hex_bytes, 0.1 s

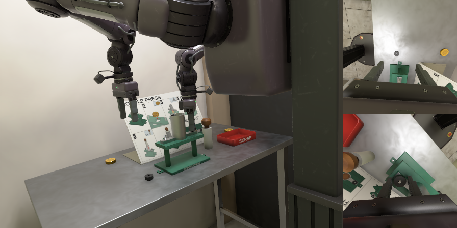R 57 277 1066, 0 100 0, -14 0 -99, 39. L -170 172 893, 0 100 1, -58 -1 82, 82. Base. Camera 421, -2 20 98, 99 11 0

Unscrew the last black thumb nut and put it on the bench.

7FB7F98037F780FAD3A6180080080080080080041C800800800
